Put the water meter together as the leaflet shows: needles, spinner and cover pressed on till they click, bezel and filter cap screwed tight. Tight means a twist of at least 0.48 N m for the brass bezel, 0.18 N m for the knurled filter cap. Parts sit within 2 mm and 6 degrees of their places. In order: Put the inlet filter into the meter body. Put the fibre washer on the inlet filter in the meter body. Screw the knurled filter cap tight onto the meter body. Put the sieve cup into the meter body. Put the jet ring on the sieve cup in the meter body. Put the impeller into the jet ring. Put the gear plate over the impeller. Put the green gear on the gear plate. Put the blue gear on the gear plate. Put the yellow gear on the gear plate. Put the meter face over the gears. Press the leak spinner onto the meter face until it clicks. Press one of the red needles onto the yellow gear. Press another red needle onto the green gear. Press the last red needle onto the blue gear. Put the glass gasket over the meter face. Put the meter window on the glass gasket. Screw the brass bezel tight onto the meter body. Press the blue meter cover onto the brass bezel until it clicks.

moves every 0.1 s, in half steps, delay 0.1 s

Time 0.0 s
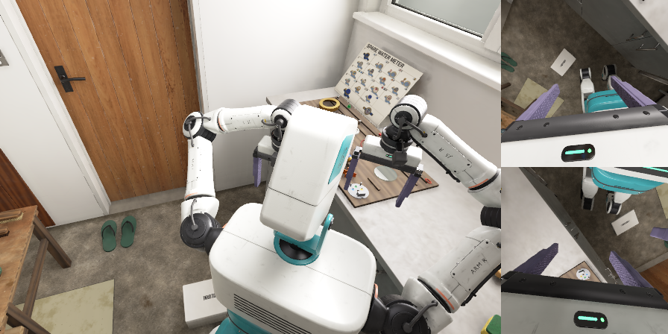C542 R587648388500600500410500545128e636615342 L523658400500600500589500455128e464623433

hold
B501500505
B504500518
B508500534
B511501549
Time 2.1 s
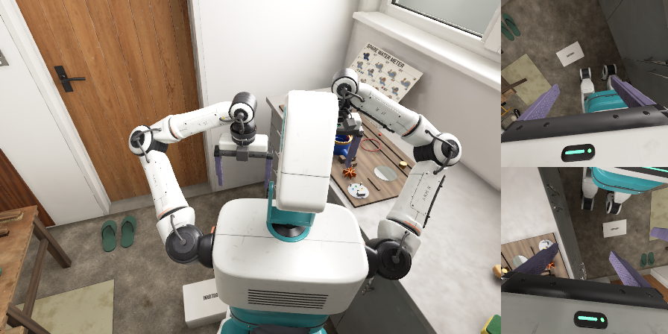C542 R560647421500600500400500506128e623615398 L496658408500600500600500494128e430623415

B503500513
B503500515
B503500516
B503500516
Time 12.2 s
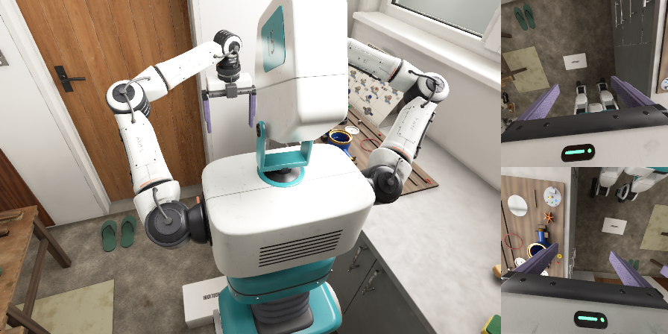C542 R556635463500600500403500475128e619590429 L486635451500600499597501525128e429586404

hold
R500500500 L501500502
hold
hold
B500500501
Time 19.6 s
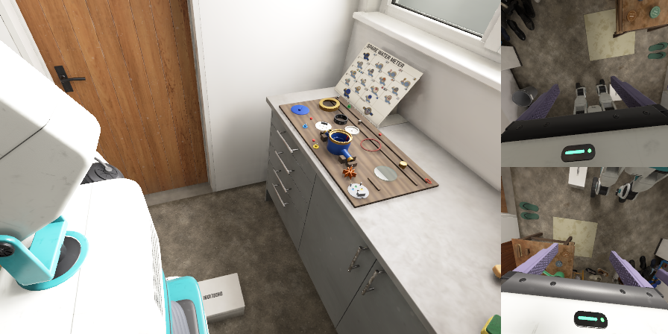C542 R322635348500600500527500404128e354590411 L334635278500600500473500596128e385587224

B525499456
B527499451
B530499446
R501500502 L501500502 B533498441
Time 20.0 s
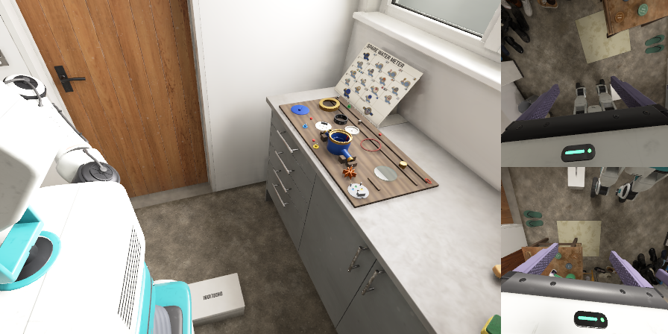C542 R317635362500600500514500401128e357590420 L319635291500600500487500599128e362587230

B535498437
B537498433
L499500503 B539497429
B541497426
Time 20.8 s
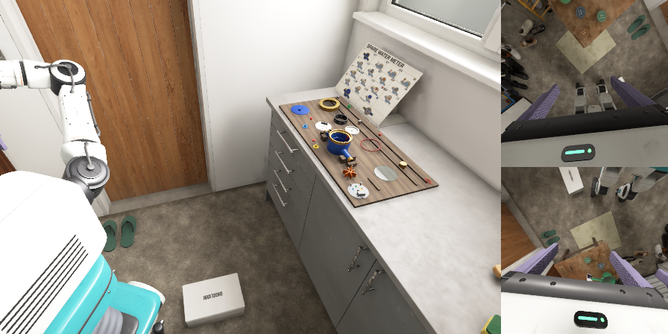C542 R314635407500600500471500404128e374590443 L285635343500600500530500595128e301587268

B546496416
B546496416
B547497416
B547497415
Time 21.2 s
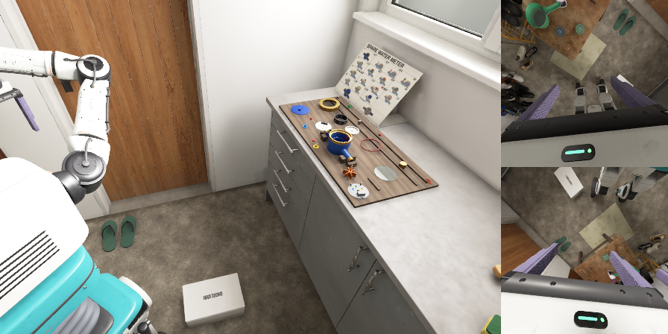C542 R321635434500600500447500415128e388590453 L277635379500600500553500585128e273587302

B546496416
B545496418
B544497419
B543497421
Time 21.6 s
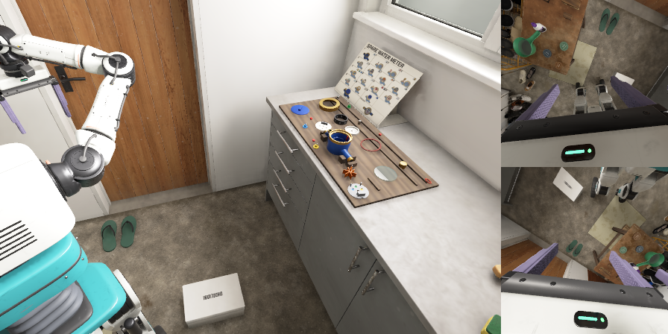C542 R335635457500600500427500431128e404590458 L278635415500600500573500569128e255587342

B542497424
B541497427
B539498430
B536498434
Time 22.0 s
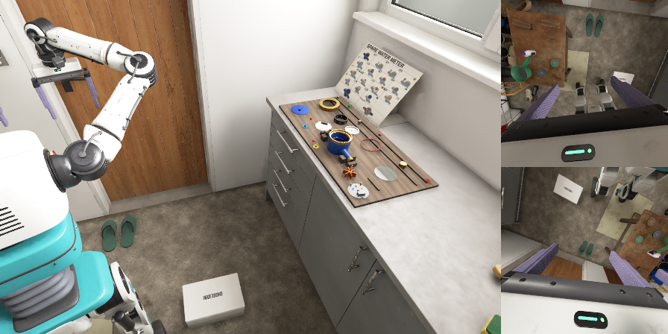C542 R351635475500600500414500450128e420590460 L287635447500600500587500550128e247587382

B534498438
B532498442
R500500500 B530499446
L499500498 B527499452
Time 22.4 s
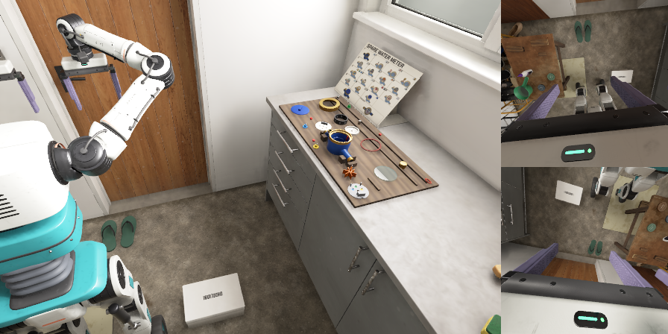C542 R368635486500600500406500467128e433590458 L300635470500600500594500533128e248587415

B523499457
B520499463
B517499468
B514500474
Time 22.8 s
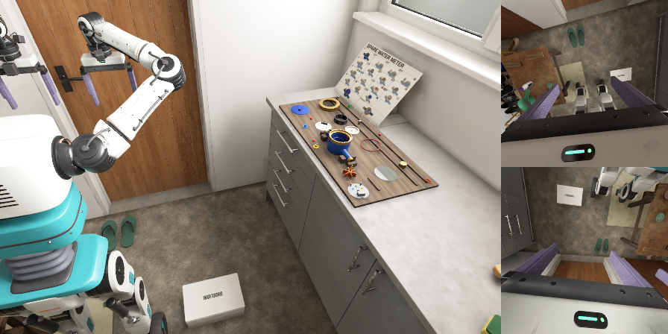C542 R380635491500600500402500479128e442590456 L310635484500600500598500521128e253587437

R497500499 B511500480
L497500499 B508500487
L497500499 B504500493
hold
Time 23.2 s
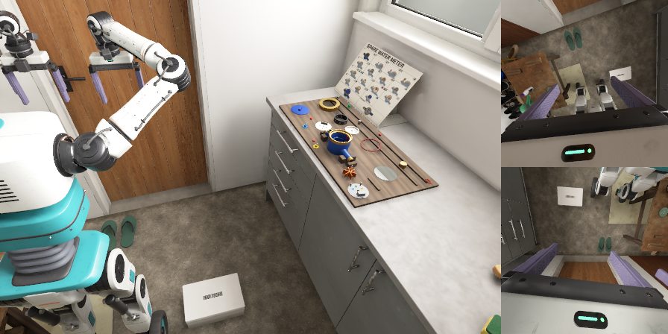C542 R385635493500600500401500484128e445590454 L315635490500600500599500516128e256587447

hold
hold
R499500503
hold
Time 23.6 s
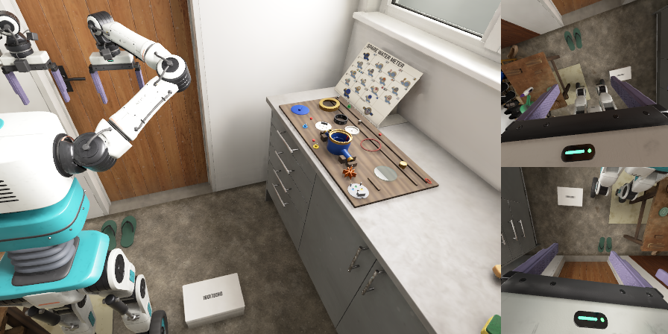C542 R385635493500600500401500484128e446590454 L315635490500600500599500516128e256587448

R500500500
hold
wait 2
B503500500
B512500500
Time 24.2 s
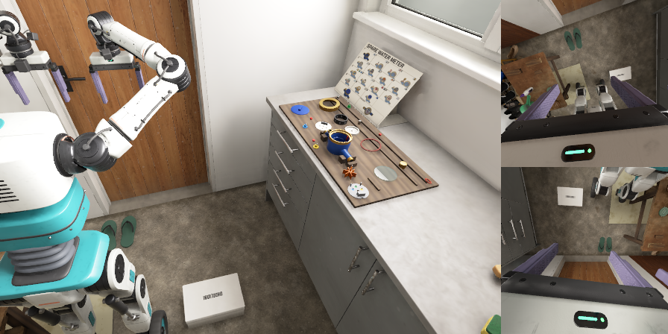C542 R385635493500600500401500484128e445590454 L315635490500600500599500516128e256587448

B526500500
B540500500
B550500500
B557500500
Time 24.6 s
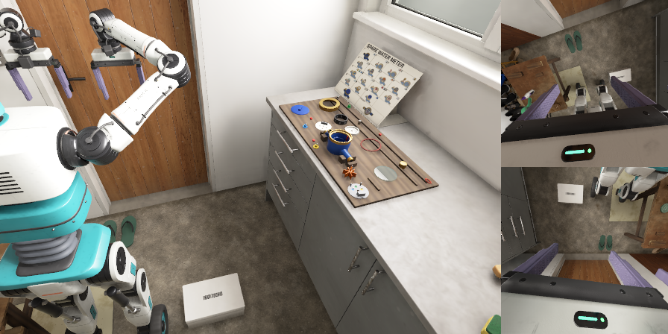C542 R384635503500600500401500484128e444590464 L314635499500600500599500516128e254587458

B559500499
B557500499
B552500500
B543500500
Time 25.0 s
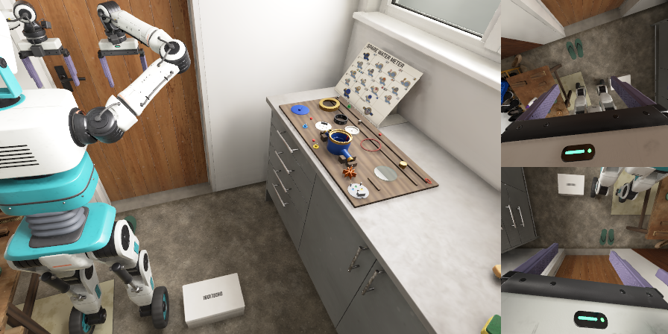C542 R380635528500600500401500484128e440590489 L310635525500600500599500516128e250587483

B530500500
B515500500
B505500498
B502500493
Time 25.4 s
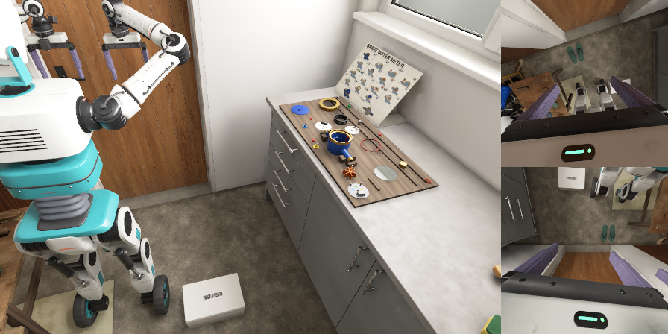C542 R377635543500600499401500484128e438590503 L307636539500600499599500516128e248587497

B506500487
B511500480
B516500472
B519499465
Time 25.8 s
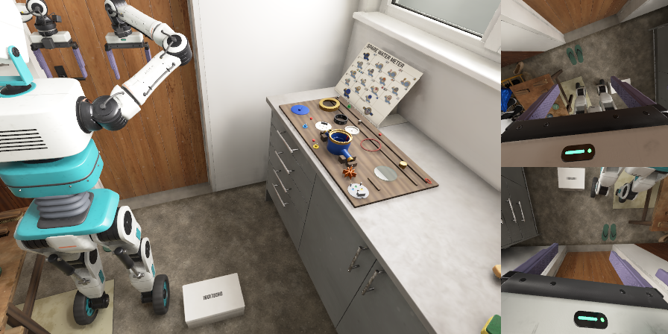C542 R381635543500600500401500488128e440590501 L311635542500600500599500512128e250587502

R502500499 L503500501 B522499458
B525499453
B528499447
B531498441
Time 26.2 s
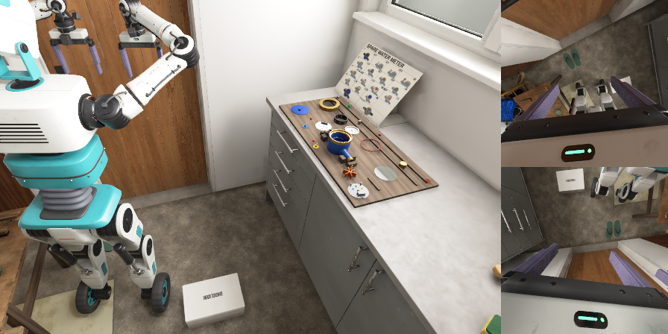C542 R394635545500600500400500500128e447590497 L325635553500600500600500499128e259587521

B534498436
R504502500 B536498432
B538498428
L502500499 B539497425
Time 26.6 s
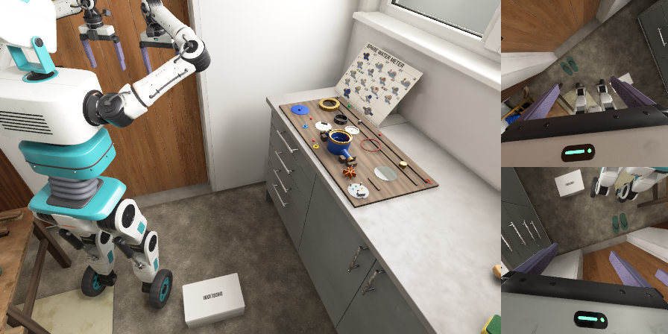C542 R415635546500600500402500519128e458590488 L348635567500600500598500480128e278587548

B541497422
B542497420
B543497418
B544496417
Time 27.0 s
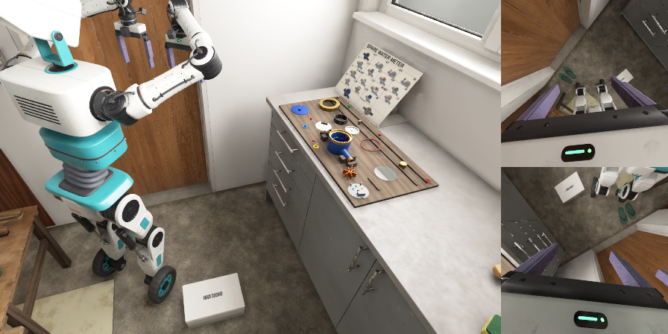C542 R439635541500600500409500542128e467590475 L379635577500600500591500458128e307587576

B544496416
B543497417
B543497418
B542497419
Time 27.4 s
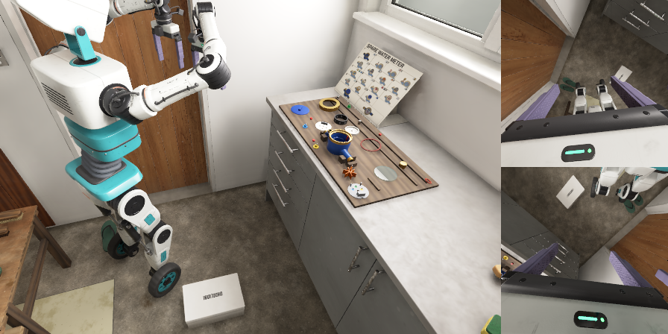C542 R464635529500600500423500563128e474590458 L415635580500600500577500436128e344587596

B541497421
B540497424
R499498498 B538497428
B536498431
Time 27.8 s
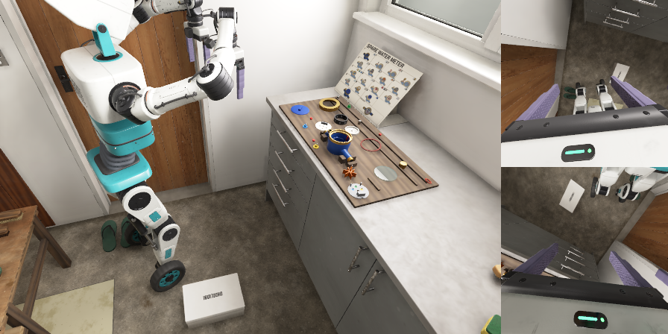C542 R484635513500600500440500580128e476590442 L448635574500600500560500420128e384587607

B534498435
R498500501 B531498440
B528499446
B525499452
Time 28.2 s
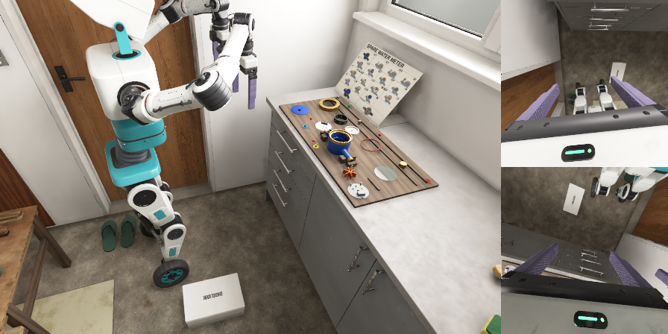C542 R496635496500600500457500590128e475590428 L474635563500600500542500409128e417587608

B522499458
L498500501 B519499464
R500500500 L498500501 B516500471
B512500478
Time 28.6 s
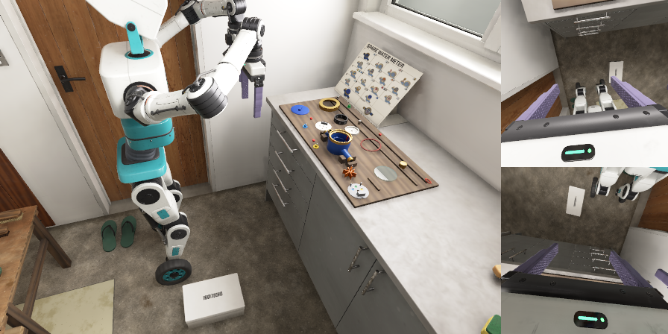C542 R503635484500600500470500595128e473590419 L489635553500600500530500405128e439587605

B508500485
L499498503 B504500492
R498500501
L498500501
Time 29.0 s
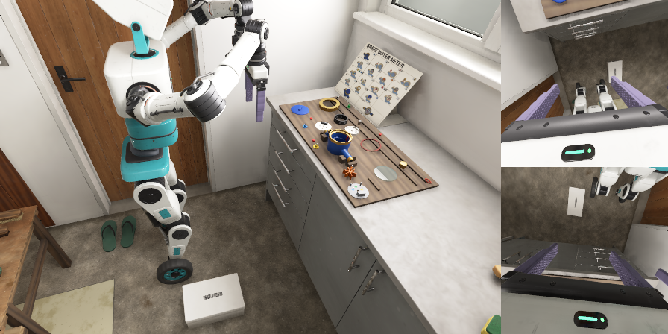C542 R505635479500600500474500597128e472590416 L495635549500600500525500403128e447587604

hold
hold
R502500499
hold
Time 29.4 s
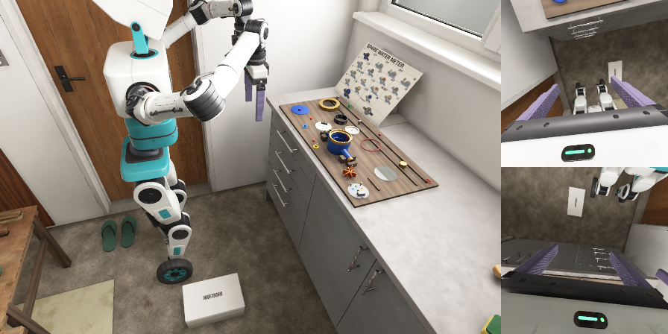C542 R505635480500600500474500597128e472590416 L495635549500600500525500403128e447587604

hold
hold
B505500500
B515500499
B526500499
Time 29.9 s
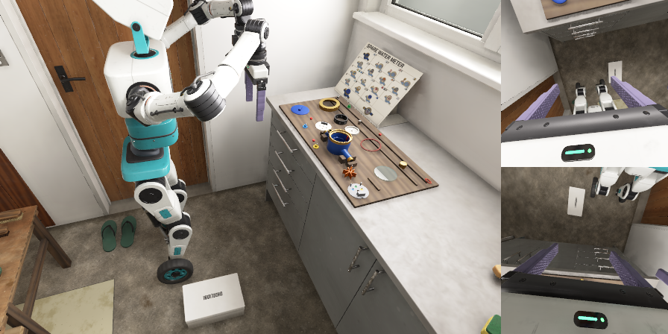C542 R506635480500600500474500597128e473590416 L495635549500600500525500403128e448587604

B535500499
B544500498
B552500498
B558500498
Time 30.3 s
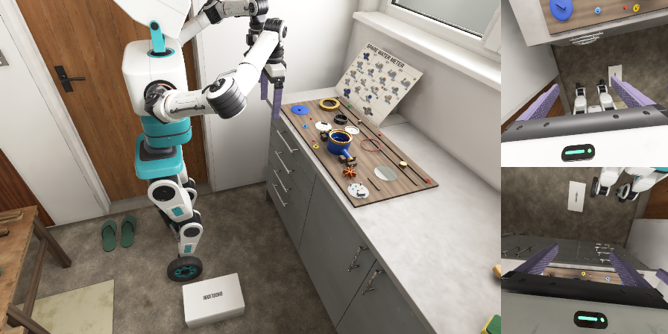C542 R522635484500600500475500597128e486590419 L512635553500600500525500403128e462587608

B563500498
B566500497
B567500497
B566499497
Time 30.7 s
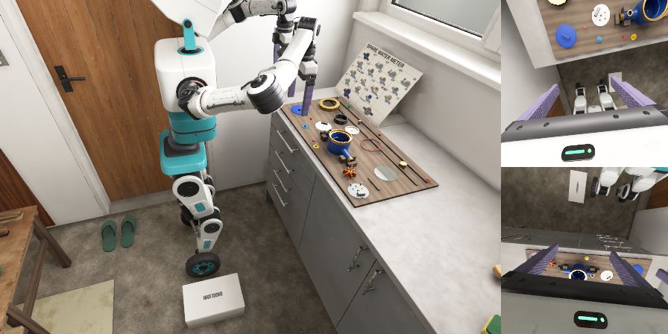C542 R549635490500600500476500597128e512590426 L540635559500600500524500403128e489587614

B565499497
B561500498
B556500498
B549500498
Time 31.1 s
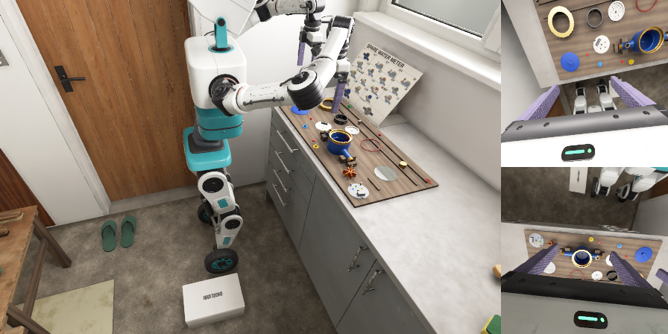C542 R576635495500600500476500597128e539590432 L567635565500600500523500403128e517587620

B542500498
B533500499
B523500499
B512500499
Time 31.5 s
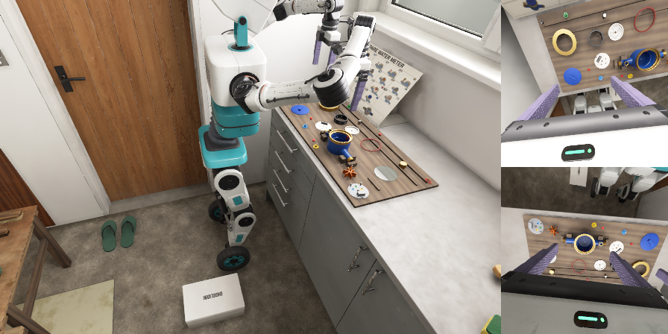C542 R593635499500600500477500597128e557590436 L584635568500600500523500403128e536587624

B504500503
B500500515
B499500532
R502500504 L500500504 B500500547
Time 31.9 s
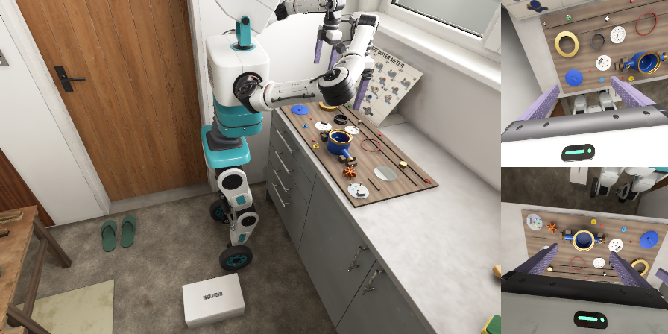C542 R595635502500600500474500597128e561590438 L584635571500600500526500403128e538587626

R500500504 B500500558
L499500503 B501500565
R498500501 B501500566
R501500502 B500500561
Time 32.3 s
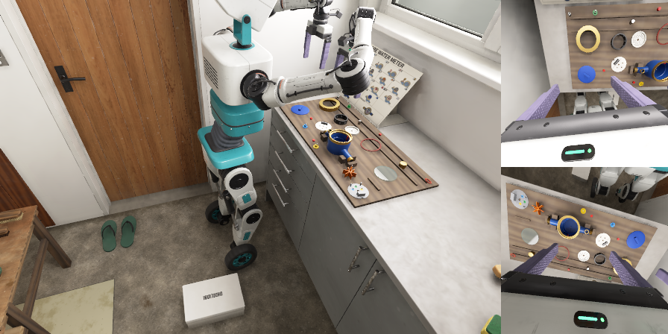C542 R599635524500600500457500590128e576590453 L576635591500600500543500410128e522587635

B500500551
B500500537
R501500497 L501500497 B500500520
hold
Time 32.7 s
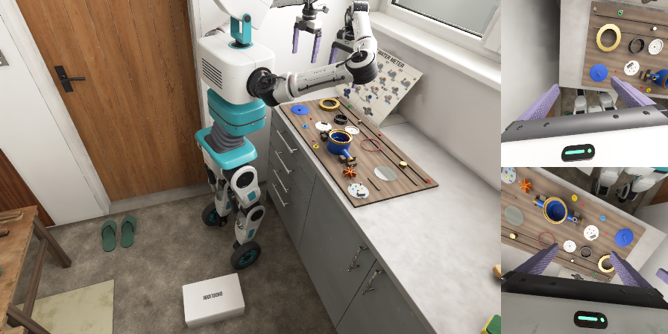C542 R600635542500600500445500583128e588590470 L567635604500600500555500416128e505587641

R500500496 L503500496
hold
hold
hold
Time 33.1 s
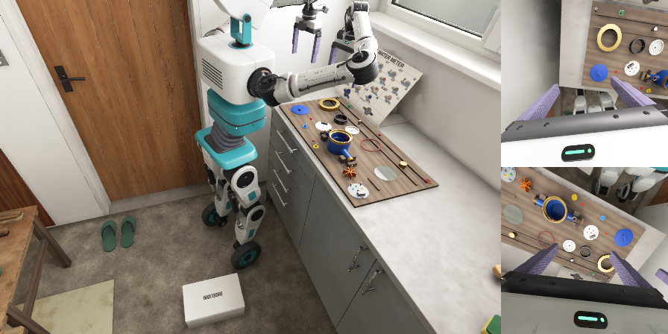C542 R600635541500600500445500583128e589590471 L567635604500600500555500416128e505587641

hold
hold
R508510502500500500460
R519524506500500500460
R537546510500500500460
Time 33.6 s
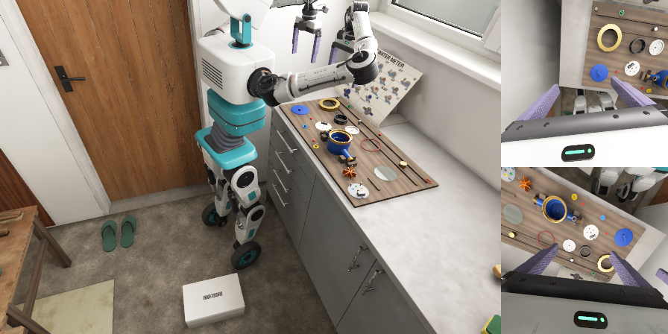C542 R600636542500600500445500583128e589591471 L567635604500600500555500417128e505587641

R552562513
R563576516
R567584519501500497460
R569586520501500497460e516528526
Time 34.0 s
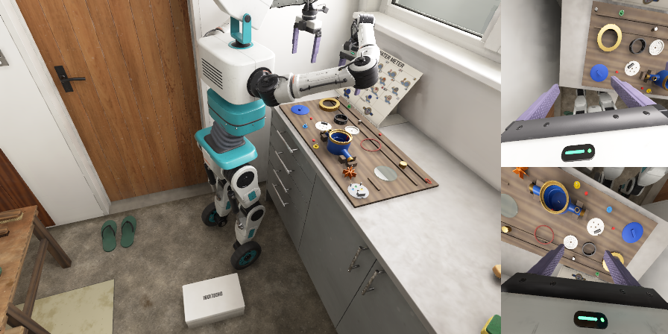C542 R611649544499600500445500583088e592596473 L567635604500600500555500417128e505587641

R569584520500502500460e514526531
R570584521502502499478
R569584520
R564580518501500497500
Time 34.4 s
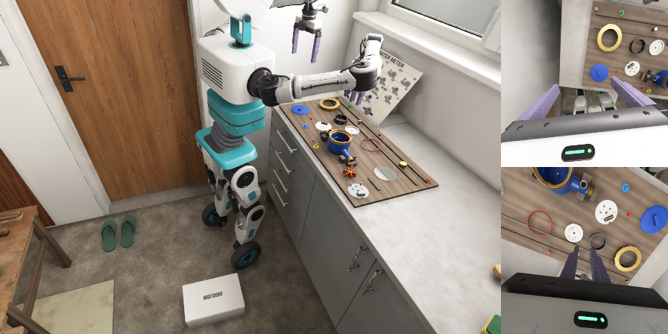C542 R625667549499600500445500584027e596603480 L567635604500600500555500417128e505587641

R553572515
R535554511
R520534508
R508516502
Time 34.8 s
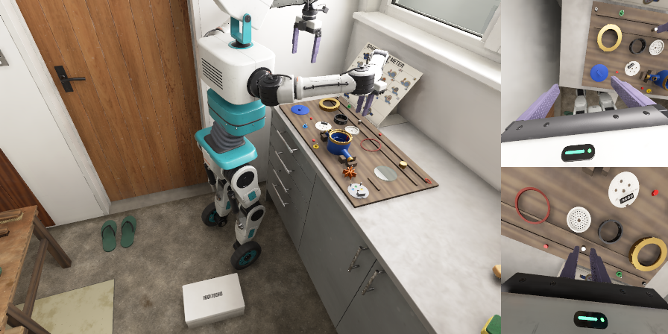C542 R637683552499600500446500584027e598610488 L567635604500600500555500417128e505587641

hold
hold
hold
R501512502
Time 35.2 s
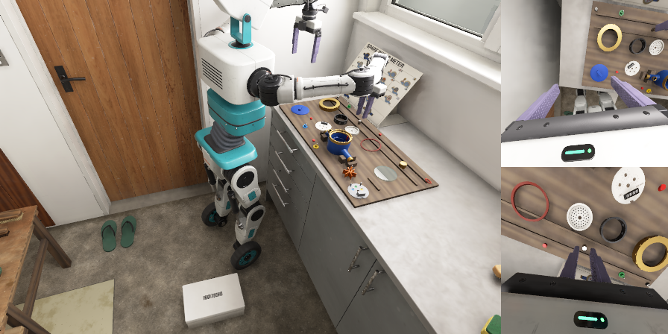C542 R638685552500600500445500584027e598611488 L567635604500600500555500417128e505587641

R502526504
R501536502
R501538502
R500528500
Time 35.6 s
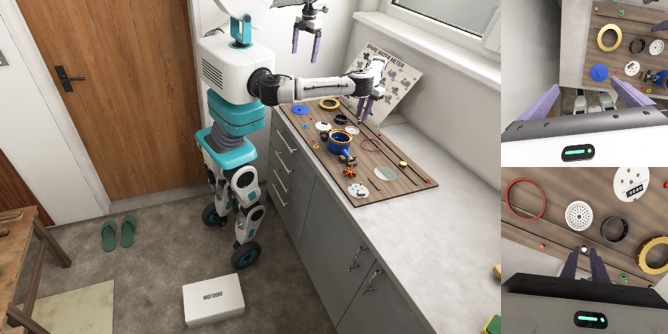C542 R638690552500600500445500584027e599614489 L567635604500600500555500417128e505587641

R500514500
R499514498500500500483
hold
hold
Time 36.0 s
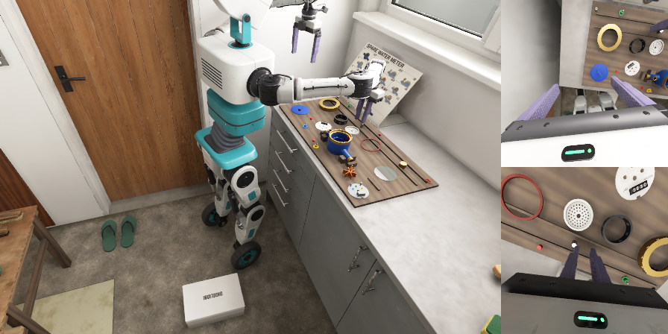C542 R638692553501600500446501584027e599615490 L567635604500600500555500417128e505587641

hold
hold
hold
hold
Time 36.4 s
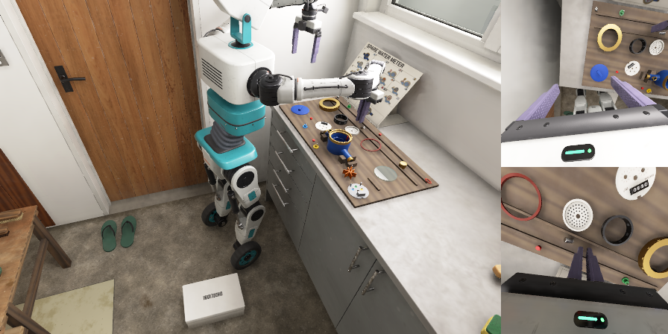C542 R638693553500600500446500584009e599615489 L567635604500600500555500417128e505587641

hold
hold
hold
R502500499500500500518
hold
